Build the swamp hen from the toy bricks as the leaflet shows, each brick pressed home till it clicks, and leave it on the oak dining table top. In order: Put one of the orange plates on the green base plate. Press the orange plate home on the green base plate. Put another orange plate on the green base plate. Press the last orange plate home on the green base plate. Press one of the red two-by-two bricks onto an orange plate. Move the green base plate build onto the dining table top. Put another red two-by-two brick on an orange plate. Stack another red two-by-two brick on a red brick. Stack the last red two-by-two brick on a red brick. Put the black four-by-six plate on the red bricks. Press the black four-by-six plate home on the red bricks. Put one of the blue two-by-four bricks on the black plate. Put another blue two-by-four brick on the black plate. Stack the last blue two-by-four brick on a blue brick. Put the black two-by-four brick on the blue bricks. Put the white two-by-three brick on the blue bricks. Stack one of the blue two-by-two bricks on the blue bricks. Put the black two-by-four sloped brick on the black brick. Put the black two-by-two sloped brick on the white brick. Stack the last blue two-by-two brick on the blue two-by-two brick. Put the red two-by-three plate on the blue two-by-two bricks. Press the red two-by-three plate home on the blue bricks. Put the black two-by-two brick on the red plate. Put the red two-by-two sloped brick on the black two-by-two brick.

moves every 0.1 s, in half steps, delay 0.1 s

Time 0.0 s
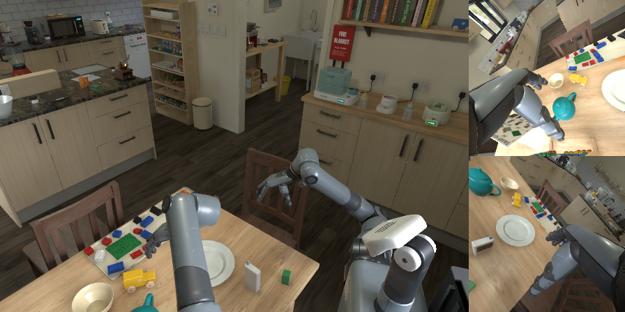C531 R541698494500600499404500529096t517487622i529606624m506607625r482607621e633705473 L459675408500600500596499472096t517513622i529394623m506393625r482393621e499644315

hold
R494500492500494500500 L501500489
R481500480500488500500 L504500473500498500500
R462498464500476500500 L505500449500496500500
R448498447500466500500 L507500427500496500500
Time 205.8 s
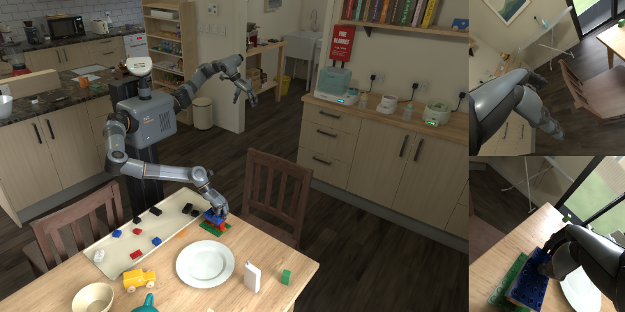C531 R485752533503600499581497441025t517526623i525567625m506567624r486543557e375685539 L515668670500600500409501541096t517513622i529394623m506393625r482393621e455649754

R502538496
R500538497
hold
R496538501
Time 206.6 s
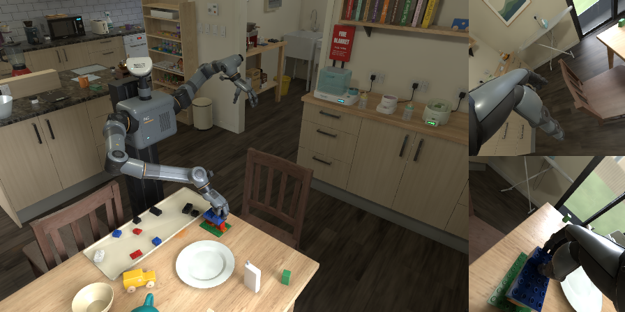C531 R485753533503600499581497441025t517526623i525568625m506567624r486543557e375684539 L515668670500600500409501541096t517513622i529394623m506393625r482393621e455649754

R498532501
R498530501
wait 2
R497514500t502520494i499489497m500491497
R497502500t500501500i500499500m500499500
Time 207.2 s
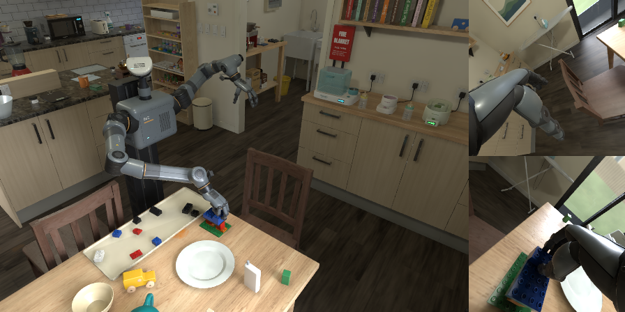C531 R485753533503600499581497441025t517526623i525567625m506567624r486543557e375685539 L515668670500600500409501541096t517513622i529394623m506393625r482393621e455649754

R498500501t500499500i500501500m500501500
Rt500499500i500501500m500501500
Rt500499500i500502500m500502500
R498498501t500498500i500502500m500502500
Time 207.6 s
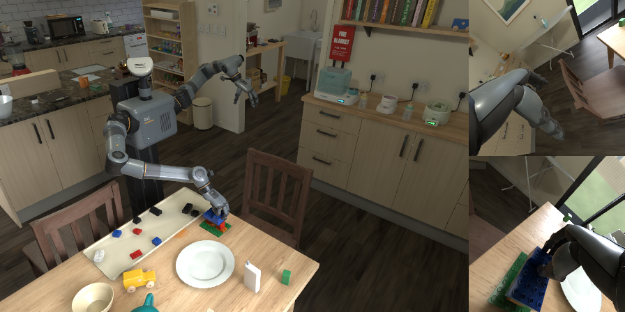C531 R485752533502600500581498441030t517524623i526570625m506569624r486543557e375684539 L516668669500600500409500541096t517513622i529394623m506393625r482393621e455649754

R499482498t500494500i500505500m500506500r500499504
R498462501t500496500i500503500m500504500r500499505
R491446508500494500500t500493500i501507500m500508500r500499505e485466492
R477442516500482500500t500490500i501510499m500512500r500499505
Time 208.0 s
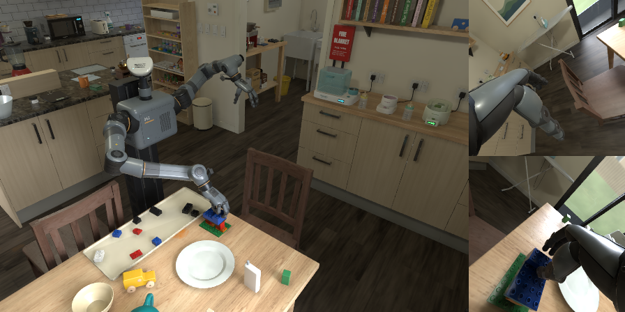C531 R485749533502600500581498441038t517520623i526574625m506574624r487542560e374683539 L516668669500600500409500541096t517513622i529394623m506393625r482393621e455649754

R466460525500462500500t500485500i501515499m500516500r500499504
R456484531501442502500t500485500i501514500m500514500r500499504
R448498538501432502500m500508500
R444500542500430500500
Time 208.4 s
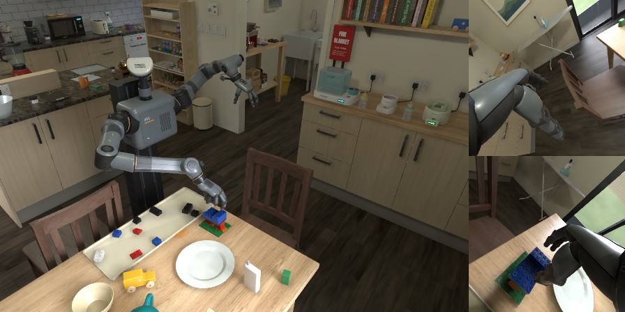C531 R478740538502600500594498465067t517506623i527588625m506590625r487541565e365675536 L516668669500600500409500541096t517513622i529394623m506393625r482393621e455649754

R443502544500428500500e457462499
R443504544501428502500
R447508539501430502500
R448514538501430502500
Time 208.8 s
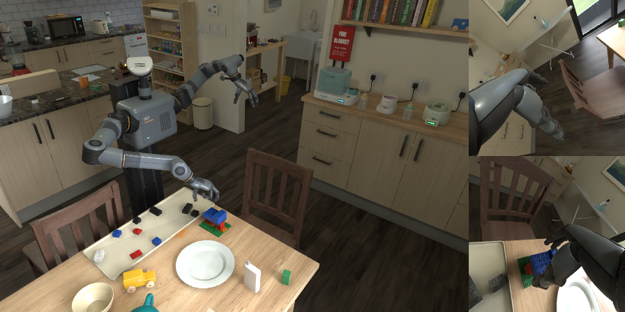C531 R466740547502600501599498517076t517501623i528592625m506592625r487540566e355668535 L516668669500600500409500541096t517513622i529394623m506393625r482393621e454648754

R448520541500430500500
R443530544500430500500
R440542547500432503500
R440554547500436503500
